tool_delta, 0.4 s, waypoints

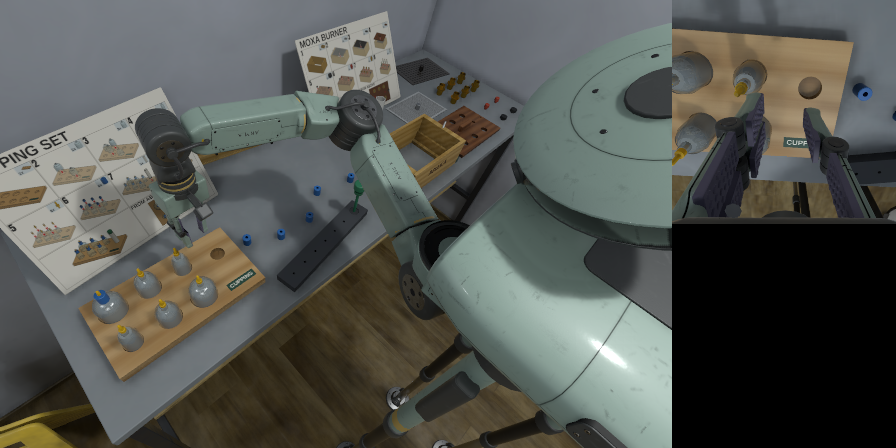R -230 642 455, -1 100 0, 68 1 74, 33. Base. Camera 1610, 9 79 61, 99 -11 0

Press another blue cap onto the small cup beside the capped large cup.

R487605556499499506500
